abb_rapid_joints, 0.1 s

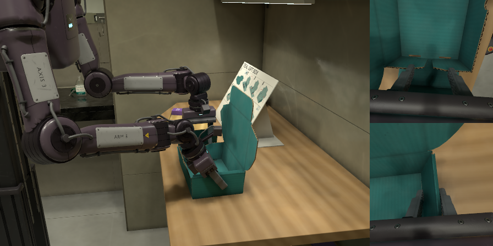R joints 8 18 -45 86 12 -53 37, 519 -87 43, 58 2 -82, 3 -100 0, 29. L joints 13 -3 -2 79 -51 -93 -35, 491 134 83, 1 0 -100, -100 -2 -1, 64. Torso joints 933. Base. Camera 318 -960 556, 10 93 -34, 99 -12 -3
T_ROB_R: MoveAbsJ [7.7,18.3,-45.3,85.8,11.7,-52.6,37.0], vmax, fine, tool0;
T_ROB_R: g_MoveTo 29.1;
T_ROB_L: MoveAbsJ [13.2,-2.8,-2.1,79.1,-51.4,-92.7,-34.9], vmax, fine, tool0;
T_ROB_L: g_MoveTo 63.5;
Set_torso [932.6];
Set_base [0.0,0.0,0.0];

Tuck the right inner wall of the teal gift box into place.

T_ROB_R: MoveAbsJ [9.0,18.9,-48.0,84.6,14.8,-53.2,35.7], vmax, fine, tool0;
T_ROB_R: g_MoveTo 22.9;
T_ROB_L: MoveAbsJ [13.3,-2.2,-2.7,78.1,-51.1,-91.8,-34.7], vmax, fine, tool0;
T_ROB_L: g_MoveTo 64.1;
Set_base [0.0,-0.1,0.0];
